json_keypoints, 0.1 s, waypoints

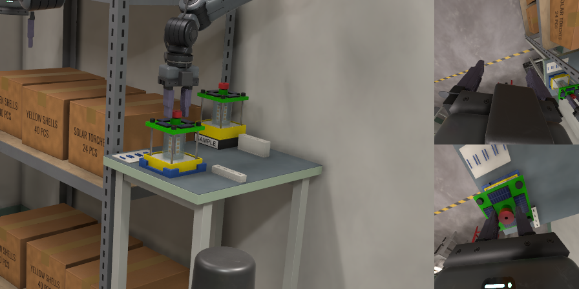R 197 -143 933, 0 0 -100, 33 -95 0, 38. L 392 279 1072, 0 0 -100, 0 -100 0, 94. Base. Camera -1610 219 1339, 94 -25 -25, -24 -97 8
{"right": {"points": [196.9, -143.5, 1053.3, 187.8, -116.0, 933.3, 206.6, -170.6, 933.3]}, "left": {"points": [392.2, 279.1, 1192.4, 392.2, 222.1, 1072.4, 392.2, 336.1, 1072.4]}, "base": [0.0, 0.0, 0.000]}

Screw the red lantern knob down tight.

{"right": {"points": [197.1, -143.4, 1054.3, 192.1, -126.8, 934.3, 203.2, -159.7, 934.3]}, "left": {"points": [392.9, 279.0, 1192.2, 392.9, 222.0, 1072.2, 392.9, 336.0, 1072.2]}, "base": [0.2, -0.2, 0.000]}
